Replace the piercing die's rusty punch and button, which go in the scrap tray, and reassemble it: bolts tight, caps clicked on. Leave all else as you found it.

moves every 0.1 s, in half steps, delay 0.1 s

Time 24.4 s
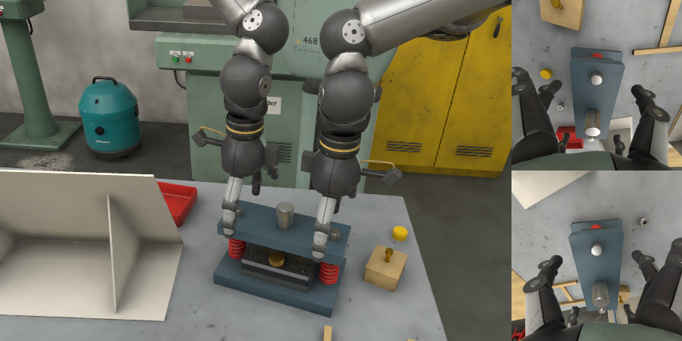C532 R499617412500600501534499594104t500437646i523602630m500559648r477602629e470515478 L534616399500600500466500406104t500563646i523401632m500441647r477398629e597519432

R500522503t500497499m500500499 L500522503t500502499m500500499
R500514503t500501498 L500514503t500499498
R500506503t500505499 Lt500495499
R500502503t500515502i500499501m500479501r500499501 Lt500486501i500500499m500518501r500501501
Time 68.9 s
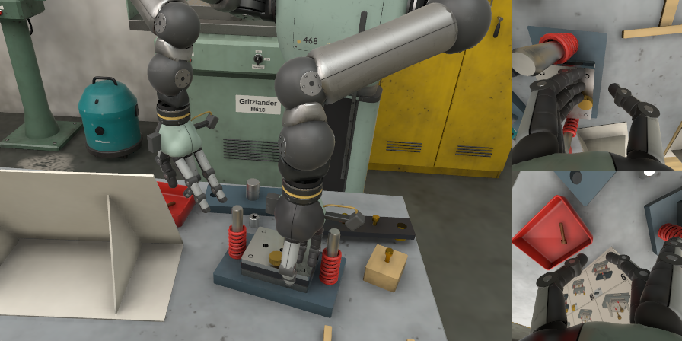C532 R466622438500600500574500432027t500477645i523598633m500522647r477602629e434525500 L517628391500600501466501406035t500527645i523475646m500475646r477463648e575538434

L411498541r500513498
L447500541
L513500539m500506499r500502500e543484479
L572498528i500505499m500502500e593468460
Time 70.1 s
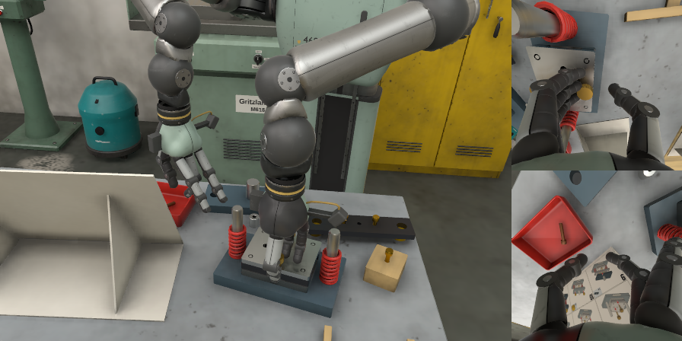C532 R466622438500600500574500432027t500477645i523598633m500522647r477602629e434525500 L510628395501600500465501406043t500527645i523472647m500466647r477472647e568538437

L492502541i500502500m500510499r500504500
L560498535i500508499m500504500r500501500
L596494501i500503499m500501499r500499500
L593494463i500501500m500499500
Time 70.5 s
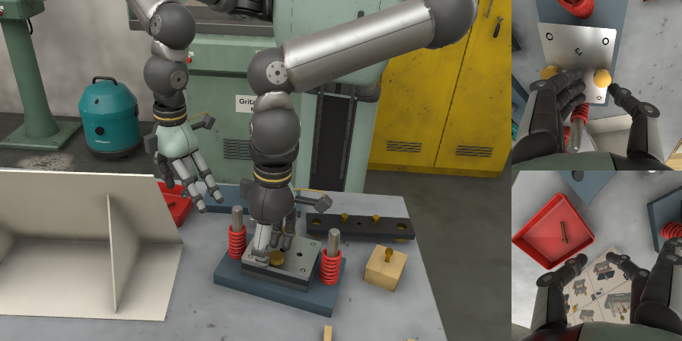C532 R465622438500600500573500432027t500477645i523598633m500522647r477602629e434525500 L515628400500600499465499406037t500530645i523475647m500475647r477475647e580535432

L554498446m500499500
L502498450
L448500486
L416500521
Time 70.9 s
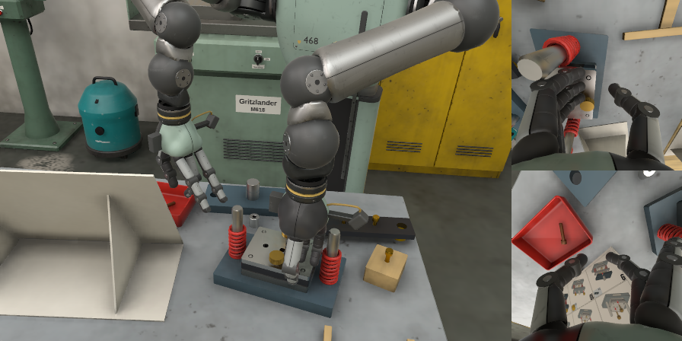C532 R466622438500600500574500432027t500477645i523598633m500522647r477602629e434525500 L520628390501600500466501406035t500527645i523475647m500475647r477468647e577537433

L400498542r500507499
L419498542r500512498
L486502525m500510498r500504499
L550500507i500508498m500504499r500501500e566484468
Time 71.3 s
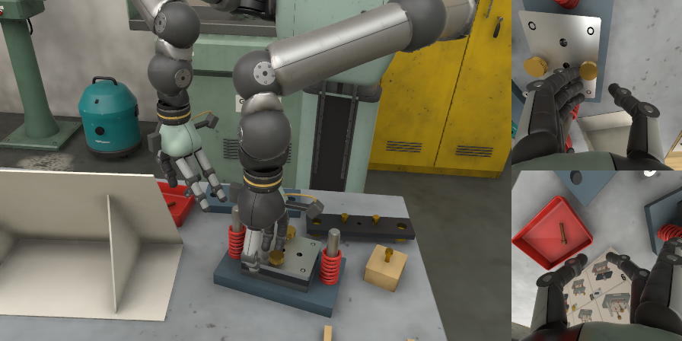C532 R465622438501600500574500432027t500477645i523598633m500522647r477602629e434525500 L506628398501600500465500406036t500527645i523472647m500474647r477476646e567538438

L562496500i500504499m500501500e564480471
Le525492490
Li500500501
L499500504i500499500r500499500
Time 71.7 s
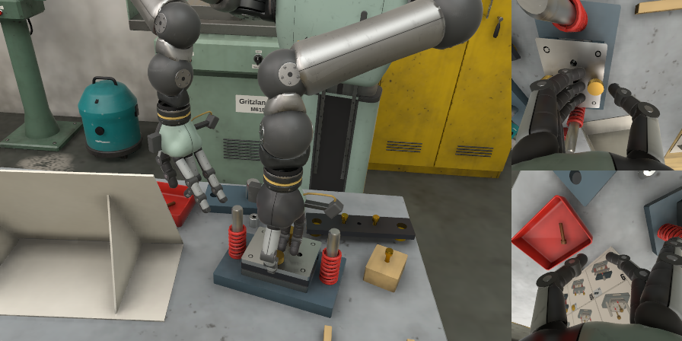C532 R466622438500600500574500432027t500477645i523598633m500522647r477602629e434525500 L514628397500600500466500406035t500527645i523475647m500475647r477475646e576535433

hold
hold
hold
L507498501
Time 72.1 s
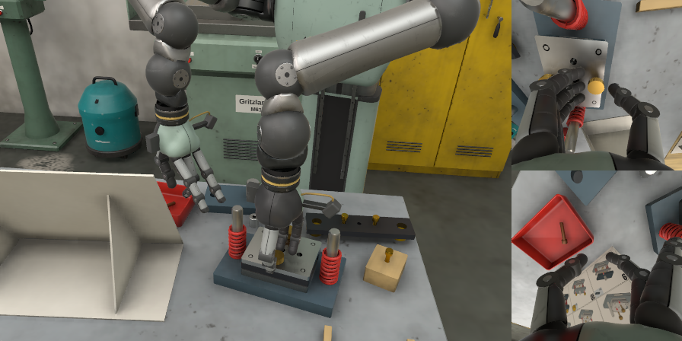C532 R466622438500600500573500432027t500477645i523598633m500522647r477602629e434525500 L513628397500600500466500406035t500527645i523474647m500475647r477474646e576536434

hold
hold
hold
L541498494
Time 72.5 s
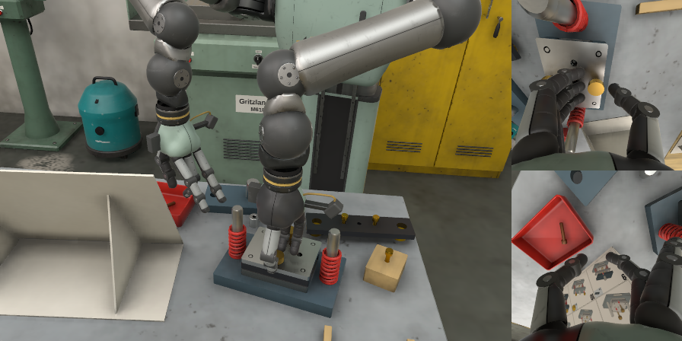C532 R466622438500600500574500432027t500477645i523598633m500522647r477602629e434525500 L514628397500600500466500406035t500527645i523474647m500475647r477474646e576535433

L571498481
L552498466
L501498466
L449498494
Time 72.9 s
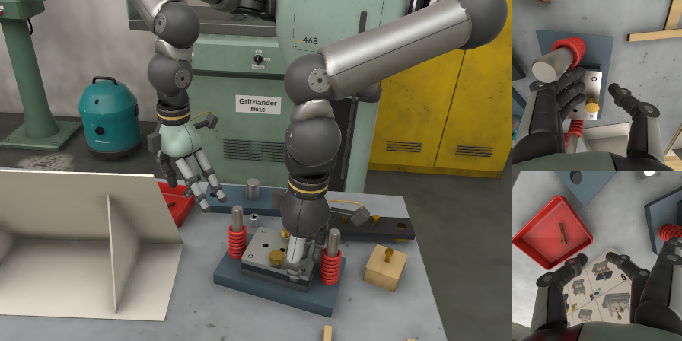C532 R466622437500600500574500432027t500477645i523598633m500522647r477602629e434525500 L522628391500600500466500406035t500527645i523474646m500475647r477474646e581535431

L415500526
L403498542r500506500
L427498542r500509499
L498500538m500507499r500503500
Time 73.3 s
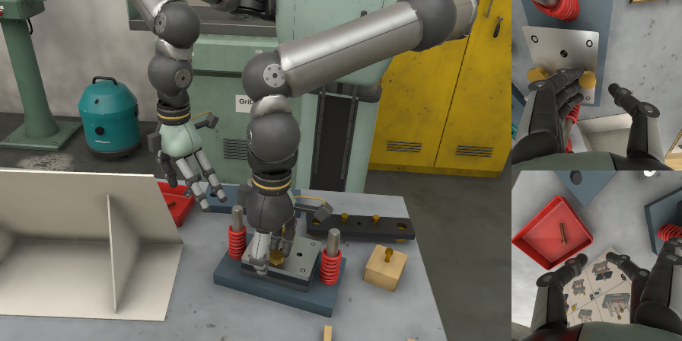C532 R466622438500600500574500432027t500477645i523598633m500522647r477602629e434525500 L506628397500600500466500406037t500527645i523470647m500473647r477474647e566538438

L568500529i500506499m500502500
L600496493i500502500e597468464
L590496460e561476483
L546498450
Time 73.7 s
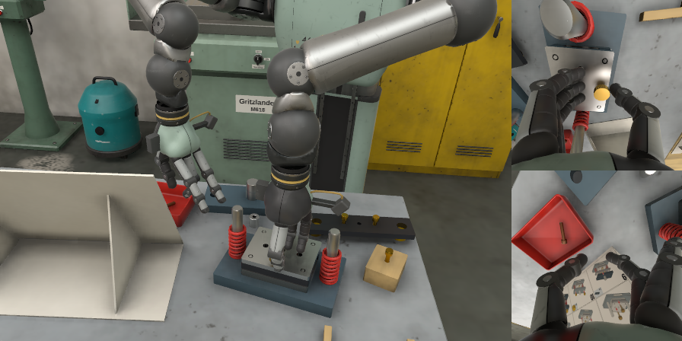C532 R466622437500600500574500432027t500477645i523598633m500522647r477602629e434525500 L522628396500600500466500406036t500528645i523474647m500475647r477475647e584533431

L494498459
L446498491
L418498525
L408498539
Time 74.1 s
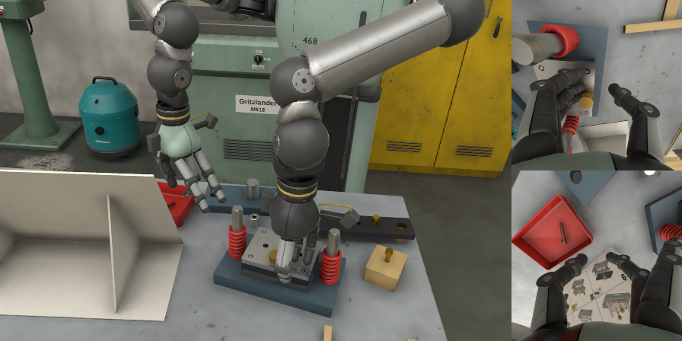C532 R466622438500600500574500432027t500477645i523598633m500522647r477602629e434525500 L514628393501600501466501406040t500527645i523474647m500469648r477469648e573535435

L430500539r500507499
L499500537r500502499
L560500532i500506499
L563496505i500502499r500499500
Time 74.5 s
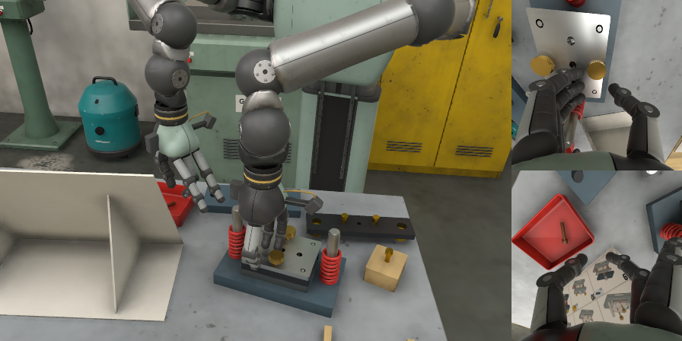C532 R465622438501600500573500432027t500477645i523598633m500522647r477602629e434525500 L511628401501600500466500406035t500527645i523474647m500474647r477475646e575535434

L526496480i500501500
L502498483
hold
hold
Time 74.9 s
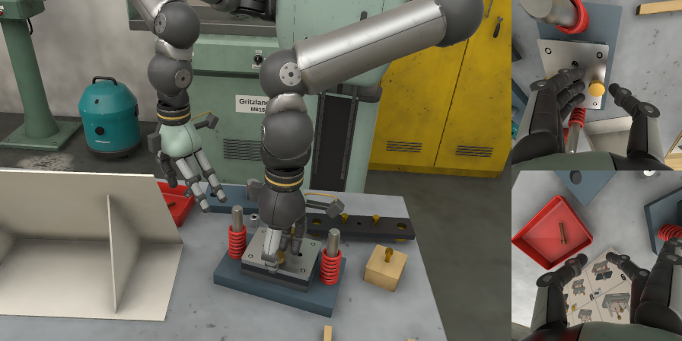C532 R466622438500600500574500432027t500477645i523598633m500522647r477602629e434525500 L514628398500600500466500406035t500527645i523475647m500474647r477474646e576535434

L504498501
hold
hold
L501478501t500503500i500496500m500497500r500497500
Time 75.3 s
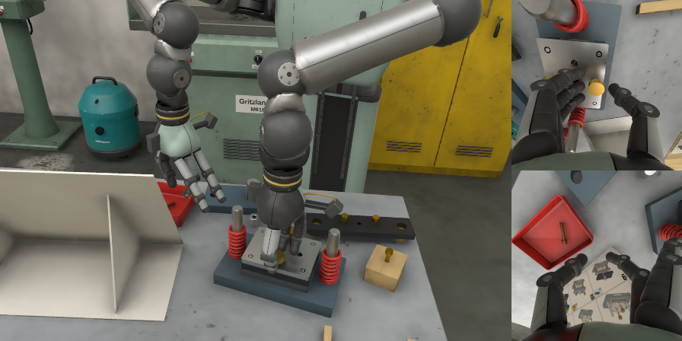C532 R466622438500600500574500432027t500477645i523598633m500522647r477602629e434525500 L514628397500600500466500406035t500527645i523475647m500474647r477474646e576535434

L503460506t500507500i500493500m500493500r500493500
L502454521t500510500i500490500m500490500r500490500
L508464536t500511500i500489500m500489500r500489500e513466504
L508486542t500512500i500488500m500489500r500489500e513470504
